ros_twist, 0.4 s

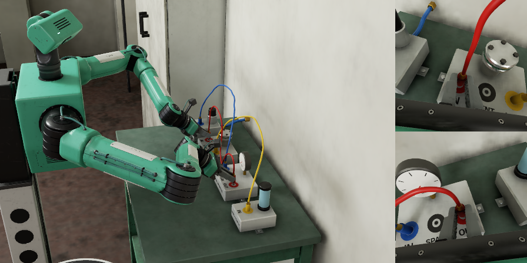R 642 -167 85, 77 -10 -62, -13 -99 0, 15. L 643 180 81, 78 11 -61, 15 -99 0, 14. Base. Camera 151 -1611 1103, 21 85 -48, 97 -24 0

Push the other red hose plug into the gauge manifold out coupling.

right_twist: {linear: {x: 0.001, y: -0.002, z: -0.055}, angular: {x: 0.00, y: 0.00, z: 0.00}}
right_gripper: {position: 0.000}
left_twist: {linear: {x: -0.001, y: -0.001, z: -0.053}, angular: {x: 0.00, y: 0.00, z: 0.00}}
left_gripper: {position: 0.000}
cmd_vel: {linear: {x: 0.000, y: 0.000}, angular: {z: 0.000}}
